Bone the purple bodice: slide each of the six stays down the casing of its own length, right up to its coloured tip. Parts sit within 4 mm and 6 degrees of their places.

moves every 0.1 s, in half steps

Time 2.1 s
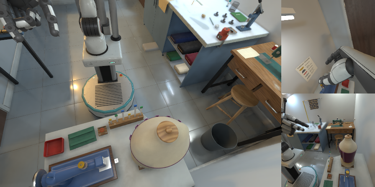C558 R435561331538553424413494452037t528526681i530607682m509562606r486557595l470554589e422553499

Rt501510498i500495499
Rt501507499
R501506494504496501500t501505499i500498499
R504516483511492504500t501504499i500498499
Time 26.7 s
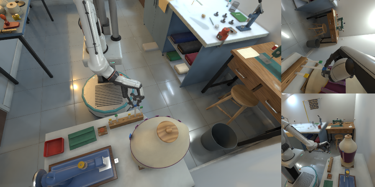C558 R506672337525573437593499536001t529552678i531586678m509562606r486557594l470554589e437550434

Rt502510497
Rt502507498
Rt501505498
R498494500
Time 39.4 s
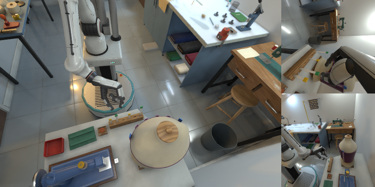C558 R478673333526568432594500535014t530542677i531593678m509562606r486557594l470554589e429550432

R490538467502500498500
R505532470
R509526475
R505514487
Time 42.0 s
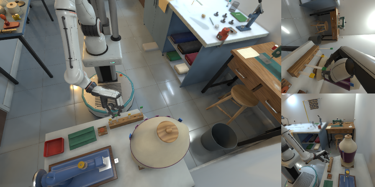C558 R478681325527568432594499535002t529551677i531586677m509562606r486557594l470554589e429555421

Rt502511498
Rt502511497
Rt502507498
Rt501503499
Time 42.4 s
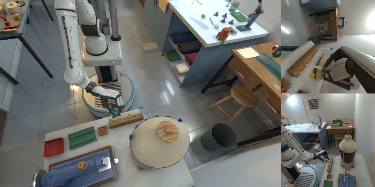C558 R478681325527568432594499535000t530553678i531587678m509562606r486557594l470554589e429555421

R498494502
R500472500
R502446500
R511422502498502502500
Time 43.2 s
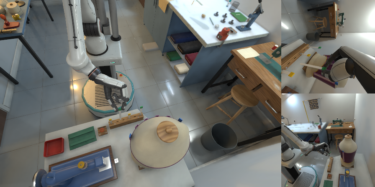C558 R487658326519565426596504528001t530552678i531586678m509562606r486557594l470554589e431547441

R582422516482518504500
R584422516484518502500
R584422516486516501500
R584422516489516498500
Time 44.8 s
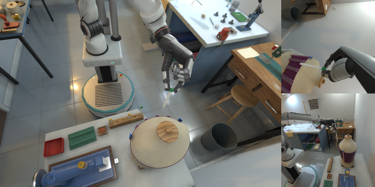C558 R542610325484557419598503482001t530552678i531586678m509562606r486557594l470554589e443547448

hold
R496496501500500498500
R496498501500500498500
hold
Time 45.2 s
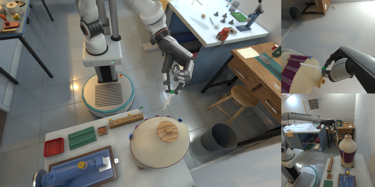C558 R542611324484556419598502482001t530552678i531586678m509562606r486557594l470554589e444547448

hold
hold
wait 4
R496496501
hold
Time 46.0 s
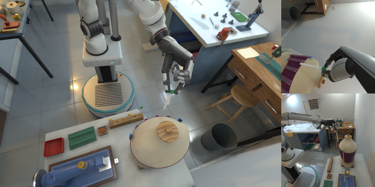C558 R542610324485556419598502482001t530552678i531586678m509562606r486557594l470554589e444547448

hold
hold
R506500492
R516502482
R519504477
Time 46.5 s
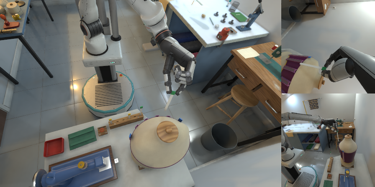C558 R544611322484556419598502482001t530552678i531586678m509562606r486557594l470554589e446548446

R516502480
R511500487
R506500492
R503500495
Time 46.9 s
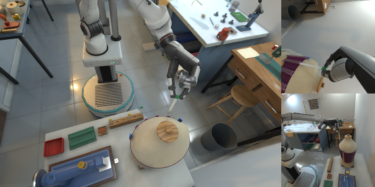C558 R547612319484556419598502482001t530552678i531586678m509562606r486557594l470554589e449549443

R501500494
R499502496
R499502496
R499502496
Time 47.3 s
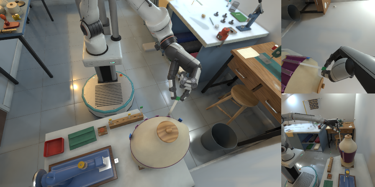C558 R548613317485556419598502482001t530552678i531586678m509562606r486557594l470554589e450550442

R499502494
R497504495
R497504497
R498504500
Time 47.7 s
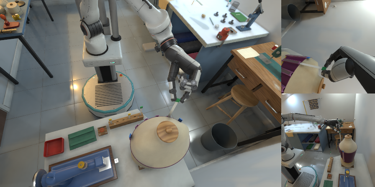C558 R548614316485556419598502482001t530552678i531586678m509562606r486557594l470554589e451550441

R497504503
hold
R497500503
hold
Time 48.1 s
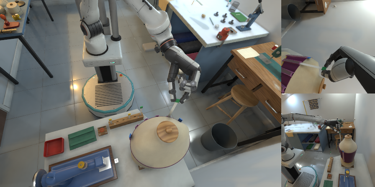C558 R548615316485556419598502482001t530552678i531586678m509562606r486557594l470554589e451550441

hold
hold
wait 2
R496514501
R498532498498498502500
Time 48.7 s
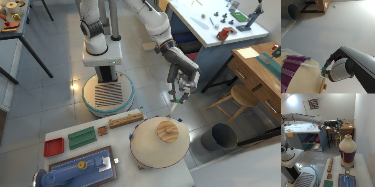C558 R548617316485556419598502483001t530552678i531586678m509562606r486557594l470554589e451550441

R497546497
R497548497498500500500
R495558497
R497560497
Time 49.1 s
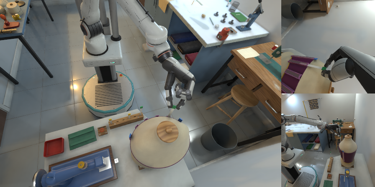C558 R547629315484555418598503483001t530552678i531586678m509562606r486557594l470554589e453552438

R495560495
R495556497
R495550497
R498544498
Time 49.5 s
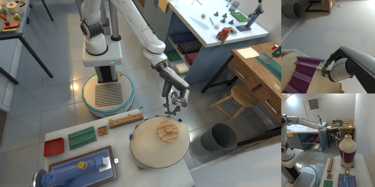C558 R547642314484555418598503483001t530552678i531586678m509562606r486557594l470554589e457554434

R498532498
R498520500
R496508501
R497500503
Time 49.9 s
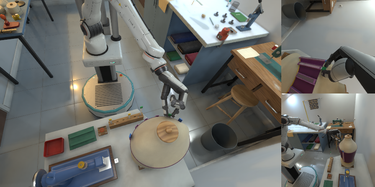C558 R547646314484555418599503483001t530552678i531586678m509562606r486557594l470554589e458555433

hold
hold
Rt504495500i500503500
Rt507497499
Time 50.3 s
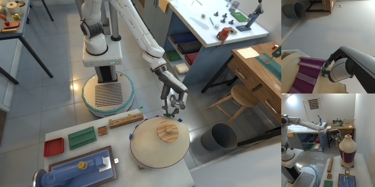C558 R547646314484555418599503483004t532549678i531587678m509562606r486557594l470554589e458555433

Rt508497499i499503500
Rt501496499i499503500
Rt495494500i499504500
Rt493494500
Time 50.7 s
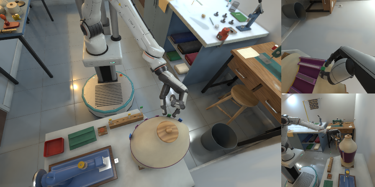C558 R547646314484556418599503483012t533544677i530592678m509562606r486557594l470554589e458555433

Rt495497500
Ri500501500
hold
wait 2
R498486525500498500500
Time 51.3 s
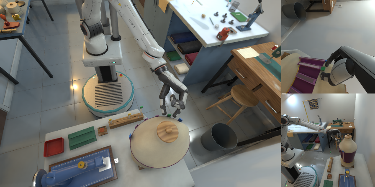C558 R547646314484556418599503483014t530542677i530593678m509562606r486557594l470554589e458555433

R492478547503496503500
R469494552508488508500
R444524544513482513500
R422544536518476514500
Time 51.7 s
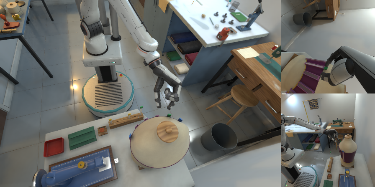C558 R540647325489560420599511494014t530542677i530593678m509562606r486557594l470554589e451551439

R413554532519472512500
R404566528521472510500
R402572529520474506500
R402572529519476502500
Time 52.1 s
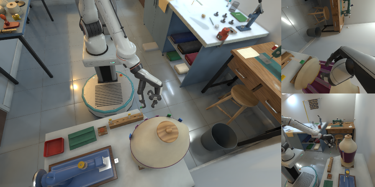C558 R521660331502569428597515517014t530542677i530593678m509562606r486557594l470554589e443549441

R402570529518478498500
R403568526517480494500
R403570526516482490500
R416570517514486489500
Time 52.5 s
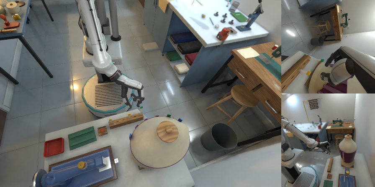C558 R502674337517576437594506533014t530542677i530593678m509562606r486557594l470554589e438549436

R432568507512492489500
R457564493508496492500
R481556482505498495500
R500544475
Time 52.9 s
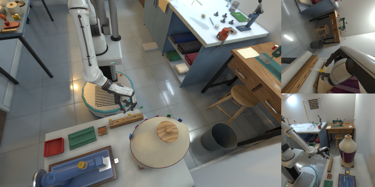C558 R496687335524578442593499536014t530542677i530593678m509562606r486557594l470554589e437554423

R506534474
R507520484
R501508496
hold
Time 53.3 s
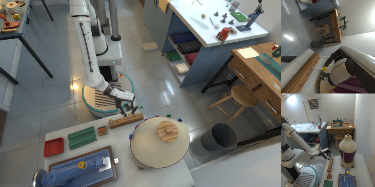C558 R497691332523578442593499536014t530542677i530593678m509562606r486557594l470554589e438558417

hold
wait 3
Rt498505501i501496500
hold
Rt499506500i501495499
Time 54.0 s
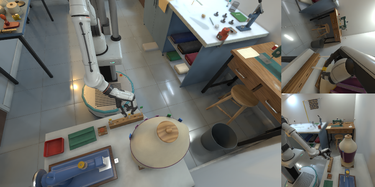C558 R497691332523578442593499536008t528546678i531589678m509562606r486557594l470554589e438558417

Rt501508499i500495499
Ri500495499
Ri500496500
Rt501505499i499495499
Rt502508499
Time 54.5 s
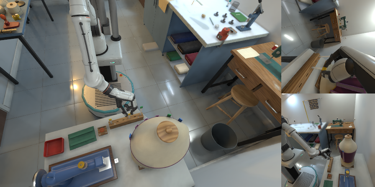C558 R497691332523578442593499536002t529551677i531586678m509562606r486557594l470554589e438557417

Rt502511498
Rt502511497
Rt502508498
Rt501504498
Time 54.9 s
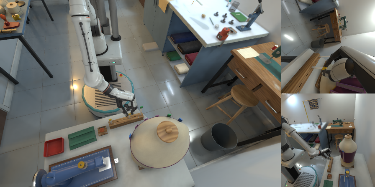C558 R497691332523578442593499536000t530554677i531588678m509562606r486557594l470554589e438557417

hold
hold
hold
hold
hold
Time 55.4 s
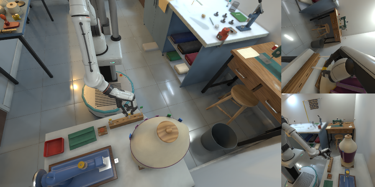C558 R497691332523578442593499536000t530553677i530587678m509562606r486557594l470554589e438558417

R500476500
R502450498
R503426497
R506416499
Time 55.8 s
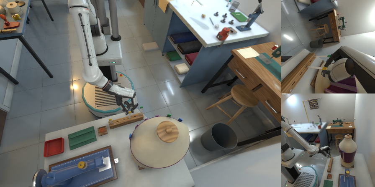C558 R497680331523578441593499536001t530553677i530587678m509562606r486557594l470554589e437554423

R514410499497502503500
R524408499495504503500
R531404499495506503500
R532404497494506501500
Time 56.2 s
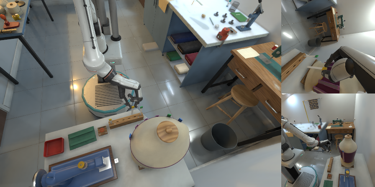C558 R503660330519576438594503533001t530553677i530587678m509562606r486557594l470554589e436549436

R534402498492506500500
R536402498492508500500
R534402498491508498500
R534402498491510496500
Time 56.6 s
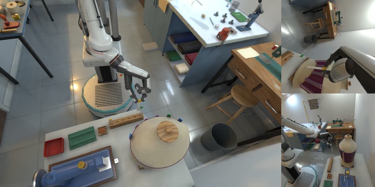C558 R510639329515572433596504527001t530553677i530587678m509562606r486557594l470554589e434546447

R534404496490510494500
R536408494490510494500
R539422483492510494500
R541442474492508494500
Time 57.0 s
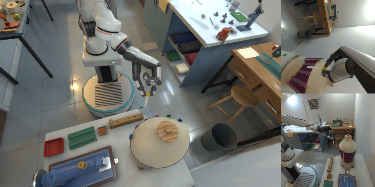C558 R519621326512568427598502519001t530553677i530587678m509562606r486557594l470554589e433545452

R534476468495504495500
R523500468
R510508479
R501502494
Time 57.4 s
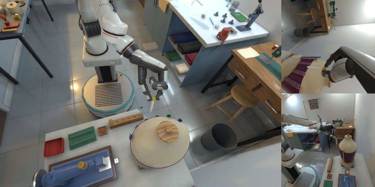C558 R523621320512567426598501517001t530553677i530587678m509562606r486557594l470554589e436546447

hold
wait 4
R498498502
hold
hold
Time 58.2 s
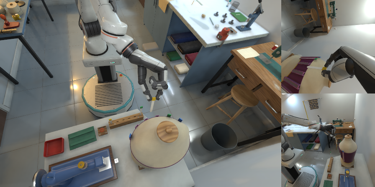C558 R523621320513566426598501518001t530553677i530587678m509562606r486557594l470554589e436546447

hold
R512502497
R525504492
R529506491
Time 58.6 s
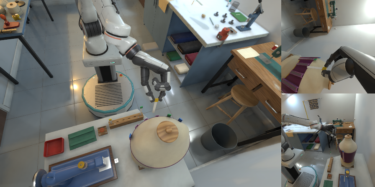C558 R527622319513566426598501518001t530553677i530587678m509562606r486557594l470554589e438547445

R523504493
R516502496
R510500498
R505500497
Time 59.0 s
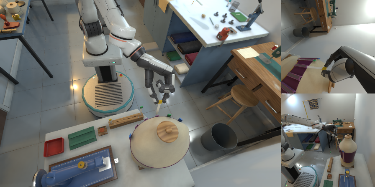C558 R531623318512566426598501517001t530553677i530587678m509562606r486557594l470554589e440548442

R503502497
R502502498
R501502496
R501502496
